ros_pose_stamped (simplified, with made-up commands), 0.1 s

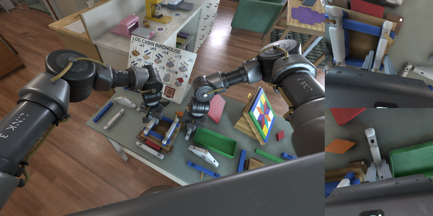R 436 -239 19, 0 0 -100, -62 -78 0, 17. L 501 -50 63, 0 0 -100, 65 76 0, 30. Base. Head -12 54. Camera 122 -15 691, 58 -12 -81, -21 -98 0
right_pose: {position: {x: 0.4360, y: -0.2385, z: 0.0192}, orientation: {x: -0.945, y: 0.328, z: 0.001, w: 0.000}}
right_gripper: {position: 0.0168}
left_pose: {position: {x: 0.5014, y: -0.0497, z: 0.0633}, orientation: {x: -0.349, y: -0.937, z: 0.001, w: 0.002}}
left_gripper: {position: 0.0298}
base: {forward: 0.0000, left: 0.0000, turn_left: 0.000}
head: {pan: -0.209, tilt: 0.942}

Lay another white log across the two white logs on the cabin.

right_pose: {position: {x: 0.4361, y: -0.2387, z: 0.0280}, orientation: {x: -0.944, y: 0.329, z: 0.000, w: 0.000}}
right_gripper: {position: 0.0088}
left_pose: {position: {x: 0.5017, y: -0.0447, z: 0.1019}, orientation: {x: -0.349, y: -0.937, z: 0.001, w: 0.001}}
